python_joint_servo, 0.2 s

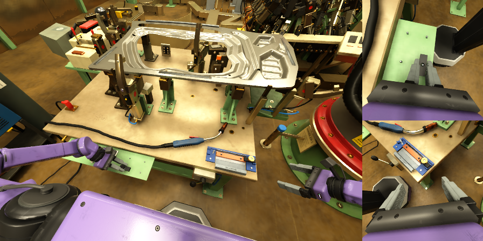R joints 81 111 75 126 103 49 -73, 376 -356 135, 37 53 -76, 82 -57 0, 94. L joints 41 97 89 110 119 51 -127, 280 363 1, 0 -62 -79, -100 0 0, 20. Torso joints 678. Base. Head 14 53. Camera 122 18 706, 58 15 -80, 24 -97 0
right.servo_j([1.409, 1.936, 1.316, 2.199, 1.789, 0.852, -1.272])
right.gripper.move(0.094)
left.servo_j([0.720, 1.699, 1.553, 1.925, 2.081, 0.887, -2.225])
left.gripper.move(0.020)
torso.move(0.678)
base.move(0.000, 0.000, 0.000)
head.move(0.243, 0.924)

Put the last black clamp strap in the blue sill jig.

right.servo_j([1.409, 1.937, 1.315, 2.198, 1.790, 0.852, -1.275])
left.servo_j([0.737, 1.743, 1.575, 1.971, 2.055, 0.918, -2.196])
left.gripper.move(0.000)
